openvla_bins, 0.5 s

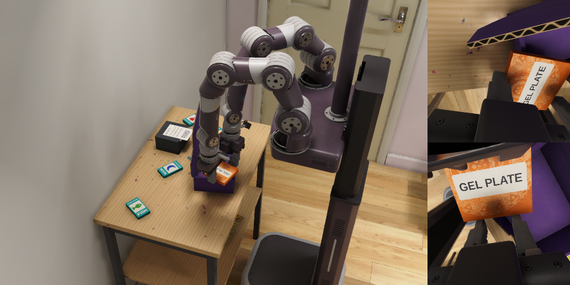R 63 74 1888, -1 80 60, -82 -35 45, 41. L -7 136 1813, 6 70 71, 55 -61 56, 0. Base. Camera 1403, -1 -76 -65

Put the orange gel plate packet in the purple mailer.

115 80 184 126 82 89 110 138 86 176 127 81 88 0 128 128 128
